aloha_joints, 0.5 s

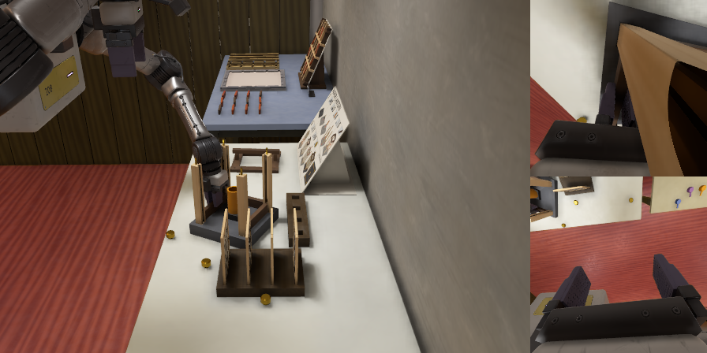R joints 110 57 -74 134 121 -105 77, 319 -227 643, 0 0 -100, 9 -100 0, 94. L joints 39 51 -90 97 45 -55 -55, 376 289 71, 7 -2 -100, 89 -44 7, 14. Torso joints 526. Base. Camera 577 -1088 854, -3 89 -45, 100 2 -2
[0.685, 0.891, -1.564, 1.701, 0.783, -0.959, -0.968, 0.15, 1.911, 0.994, -1.297, 2.341, 2.110, -1.826, 1.350, 1.00, 0.526, 0.000, 0.000, 0.000]

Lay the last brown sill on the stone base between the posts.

[0.688, 0.896, -1.563, 1.710, 0.784, -0.964, -0.967, 0.32, 1.911, 0.994, -1.297, 2.341, 2.110, -1.825, 1.350, 1.00, 0.526, 0.000, 0.000, 0.000]
